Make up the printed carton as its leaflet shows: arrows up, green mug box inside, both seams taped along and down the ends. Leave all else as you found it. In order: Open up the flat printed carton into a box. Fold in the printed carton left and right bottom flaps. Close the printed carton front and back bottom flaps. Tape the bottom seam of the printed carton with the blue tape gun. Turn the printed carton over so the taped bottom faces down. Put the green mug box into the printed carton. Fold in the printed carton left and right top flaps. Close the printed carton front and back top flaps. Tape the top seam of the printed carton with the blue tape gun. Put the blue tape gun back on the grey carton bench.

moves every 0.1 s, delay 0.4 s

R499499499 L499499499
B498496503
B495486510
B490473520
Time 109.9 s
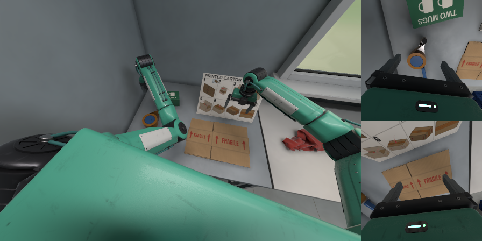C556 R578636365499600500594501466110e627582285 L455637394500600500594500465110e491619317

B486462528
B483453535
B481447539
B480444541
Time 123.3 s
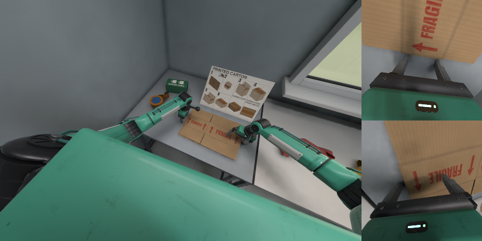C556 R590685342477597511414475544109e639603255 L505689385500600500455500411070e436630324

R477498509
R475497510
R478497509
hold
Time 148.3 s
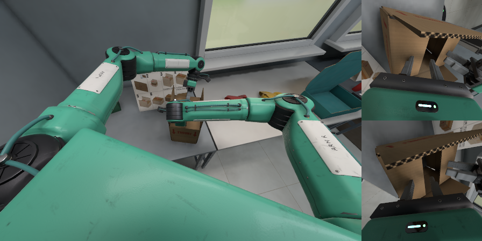C556 R505638352521584550504448585043e585574312 L507637379479584451496449414043e443563360

R500515486482500501500 L500514511518500499500
R500512486485500501500e494507499 L500511511515499499500
R500508488489500501500 L500507509511499500500
R500506489492499501500 L500504507508500500500
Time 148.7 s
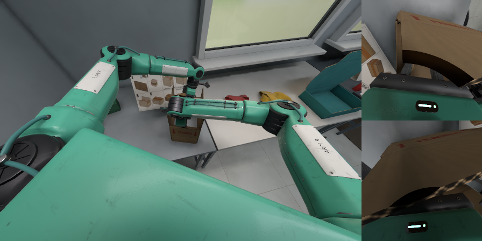C556 R505647349520595525505474596043e583579311 L507646382480595476495474403044e439562360

hold
R500503494498500500500 L500501503
hold
R500502496501499500500 L500500502
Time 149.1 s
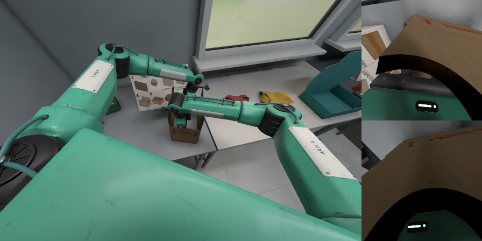C556 R505651345519598505505494600042e582582310 L508651386481598495495494400043e437561359

R500499500506499499500 L499498498495499501500
R500496505511500499500 L499494493489500501500
R501492508514500499500 L499490489486500501500
R501488509516500499500 L499487487484500501500
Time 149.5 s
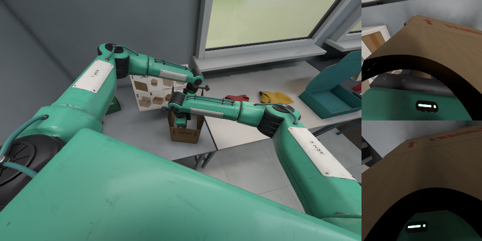C556 R505651344519598503505496600042e581583310 L508651386481598497495496400043e437561360

R501483509518500499500 L499483488482500501500
R500479507519499499500 L500478489481500501500e512502500
R500475504519499499500 L500475492481500502500e516500500
R500473501516500500500 L501472496483500500500
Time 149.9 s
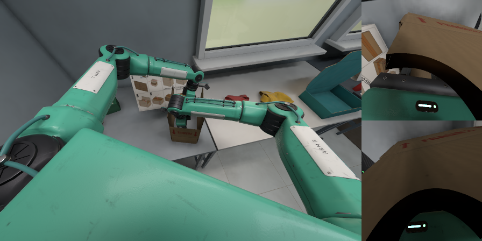C556 R505649347520597516505482598043e582581310 L507649383480597484495482402044e438562359

R502470498503499503500 L502469499492498491500
R506465496488497505500 L501464499501495482500
R512460496480496508500 L495459497505494476500e443487495
R518456497478496510500 L489456495506493473500e434490489
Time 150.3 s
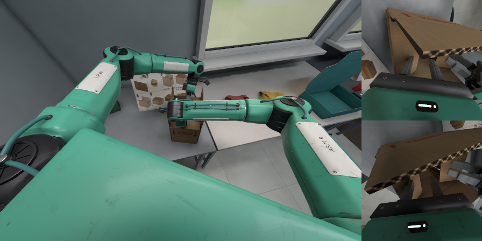C556 R505640351521586546504452588043e584576311 L507639379479586454496452412044e441563359

R526458499479497510500 L483458492506493474500e430493482
R531463501479499510540 L476463489506493476540e431496476
R534471503480500511540 L470469487506493479540
R534480505483500511540e523499488 L467476485506493482540
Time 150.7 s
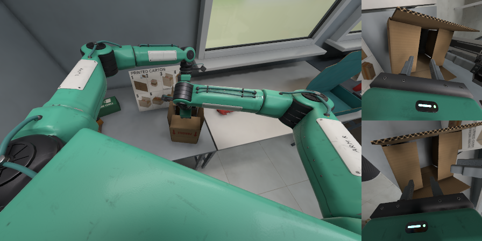C556 R509624350511595530504470595043e592569310 L506623378508589454487456411044e426559358

R533492505486501511540 L465487484506494486523
R531501506489502510526 L466496483506495490500
R528512507492502511500 L470505483507495493500
R524520509496502512500 L474512484507495496500
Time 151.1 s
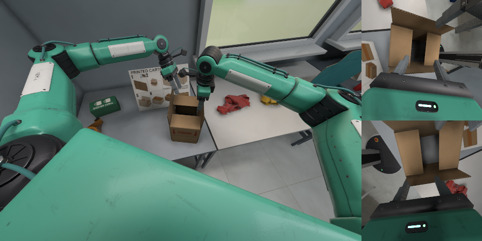C556 R521609352497600503504497600069e604564306 L496608374539585465484468406068e395555347

R518529511500503513500 L480519485507496499500
R512534512504503514500 L487524487507497502500
R503537512508502515500 L495528489508498504500
R495536512511501515500 L501528491509498505500
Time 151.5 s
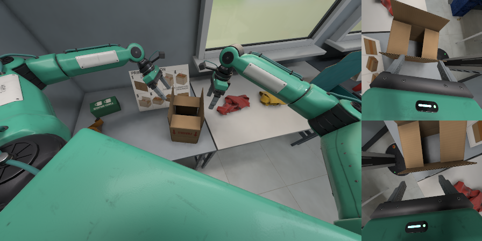C556 R536611356478596484505517598100e613569300 L480608367556580480489483402091e373557330

R490531509512501512500e502527486 L504523494507498504500
R488522505510501508500 L506514497505499503500
R492511501506500504500 L504507498
hold
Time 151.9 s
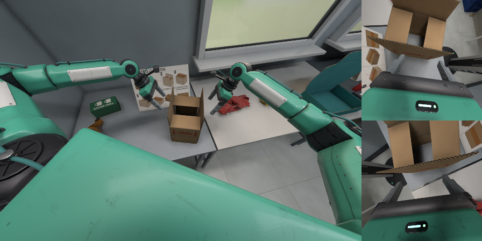C556 R539625361459591490505513599109e619583293 L475618362555583490493493400091e365558322

hold
hold
hold
hold
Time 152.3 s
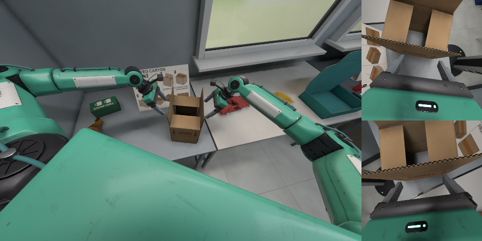C556 R534635364447585502505501600109e619592288 L477626361551586498495500400091e366560323

R501499499 L502498499
hold
hold
L501499499
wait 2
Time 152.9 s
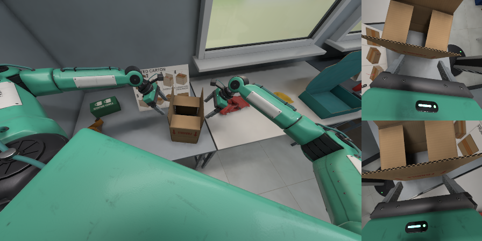C556 R535635364448585502505500600109e619592288 L477625361551586498495500400091e367560323

R493503498501501501500 L511496498500501501500
R486507498501502501500 L522494498500502501500
R489505499 L528496498e521501522
L529501497
L530507496
L530515495
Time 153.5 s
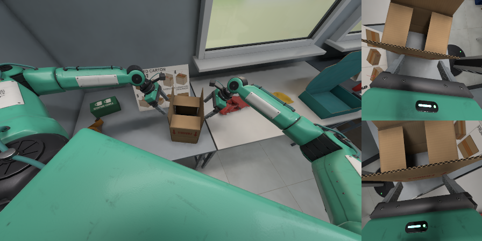C556 R533636364447585503506500600109e619593288 L481625361550586497494500400091e368560325

L524521495
L517522497
R499497498 L509521497
R501493499 L504517498
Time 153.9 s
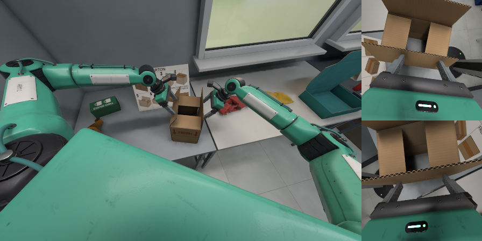C556 R531637364447585504506500600109e618594288 L492626361549587497494500400091e377561334

R503484505 L501515498
R504476512 L500512498
R500473516 L499509498
R494476516 L499506498
